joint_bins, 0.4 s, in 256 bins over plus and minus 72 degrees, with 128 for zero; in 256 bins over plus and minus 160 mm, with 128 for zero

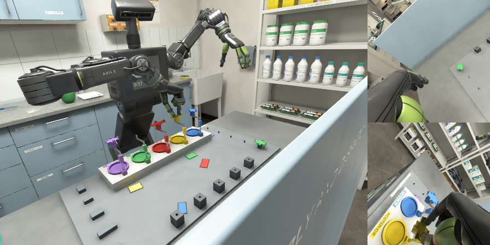R joints 90 49 -83 128 86 -56 -14, 379 -58 159, 29 1 -96, 0 100 1, 5, tips 14 33 125, 15 61 126, 7 44 74, -10 40 67, -22 39 60. L joints -7 129 28 123 103 -57 53, 413 258 300, 0 0 -100, -100 0 0, 96, tips 15 12 123, 21 -106 124, 4 -106 125, -13 -107 122, -28 -104 102. Torso joints 438. Base. Camera 961 -511 423, -70 59 -39, 66 75 -6

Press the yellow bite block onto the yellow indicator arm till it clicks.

127 128 128 128 127 128 128 12 128 128 128 128 128 128 128 128 128 128 128 128 128 128 128 128 128 128 128 128 128 128 255 128 128 128 128 128 128 128 128 128 128 128 128 128 128 128 128 128 128 128
